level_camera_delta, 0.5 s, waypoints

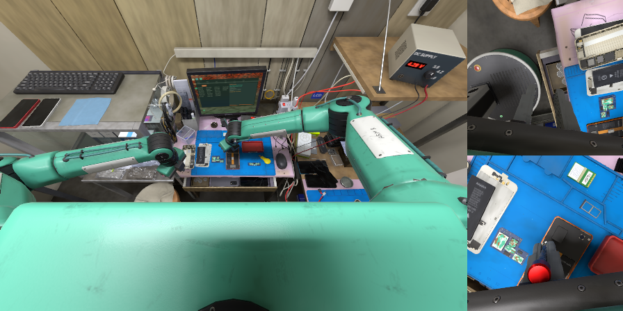R -31 703 448, -20 95 23, 76 0 65, 6. L -236 630 273, -1 100 0, 42 0 91, 27. Base. Head 0 60. Camera 766, 0 87 50, 100 0 0

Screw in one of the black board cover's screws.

R500506500499538501494 L500500500 B500500500 E498499
